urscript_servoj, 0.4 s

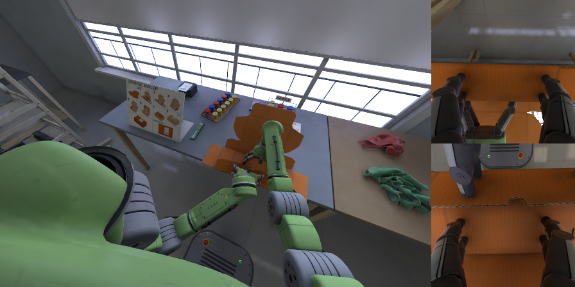R joints -20 25 29 47 56 -140 -16, 553 -15 796, -12 0 -99, -1 100 0, 126, tips 19 -74 147, 18 74 147, -18 75 146, -18 -75 146. L joints -38 -30 45 97 4 -94 -25, 469 21 820, 64 1 -76, -1 100 0, 126, tips 19 74 147, 18 -73 147, -18 -75 146, -18 75 146. Torso joints 650. Base. Camera 99 31 1491, 56 25 -78, 41 -91 0
servoj([-0.3477, 0.4449, 0.5124, 0.8239, 0.9796, -2.4380, -0.2874]) # right
rq_move(0) # right
set_thumb([0.019, -0.074, 0.147]) # right
set_index([0.018, 0.074, 0.147]) # right
set_middle([-0.018, 0.075, 0.146]) # right
set_ring([-0.018, -0.075, 0.146]) # right
servoj([-0.6673, -0.5320, 0.7771, 1.6880, 0.0655, -1.6411, -0.4349]) # left
rq_move(0) # left
set_thumb([0.019, 0.074, 0.147]) # left
set_index([0.018, -0.073, 0.147]) # left
set_middle([-0.018, -0.075, 0.146]) # left
set_ring([-0.018, 0.075, 0.146]) # left
set_torso([0.650])
set_base([0.000, 0.000, 0.0000])

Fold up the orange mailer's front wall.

servoj([-0.3437, 0.4532, 0.4955, 0.8116, 0.9801, -2.4284, -0.2975]) # right
set_thumb([0.019, -0.074, 0.146]) # right
set_middle([-0.018, 0.070, 0.148]) # right
set_ring([-0.018, -0.070, 0.148]) # right
servoj([-0.6445, -0.5023, 0.7863, 1.6512, 0.1079, -1.6690, -0.4466]) # left
set_thumb([0.018, 0.074, 0.147]) # left
set_index([0.018, -0.075, 0.147]) # left
set_middle([-0.018, -0.071, 0.148]) # left
set_ring([-0.018, 0.072, 0.147]) # left
set_base([0.000, 0.000, 0.0001])
